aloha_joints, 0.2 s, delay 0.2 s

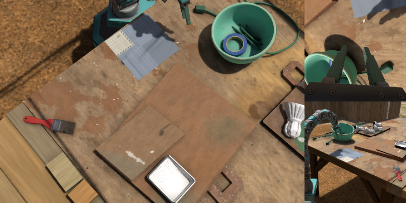R joints -33 0 -3 14 10 33 -75, 390 309 940, 32 30 -90, -85 -33 -41, 38. Torso joints 207. Camera 1216 117 2256, -31 4 -95, -5 100 6
[-0.569, 0.006, -0.054, 0.240, 0.183, 0.568, -1.318, 0.48, 0.207]

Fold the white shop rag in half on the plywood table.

[-0.450, -0.013, -0.075, 0.273, 0.248, 0.570, -0.876, 0.44, 0.207]
